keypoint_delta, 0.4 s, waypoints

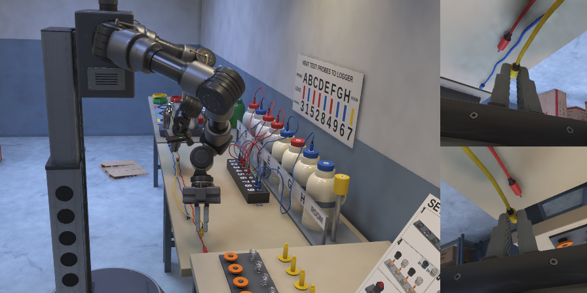R -25 626 1140, 5 86 -51, 100 -8 -4, 11. L -181 633 1889, -21 85 49, -88 5 -46, 10. Base. Camera 1460, 1 31 95, 100 -5 0

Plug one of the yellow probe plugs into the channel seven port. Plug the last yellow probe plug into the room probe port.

R584375449529530584506528574 L568393472545531442521529439 B500500500
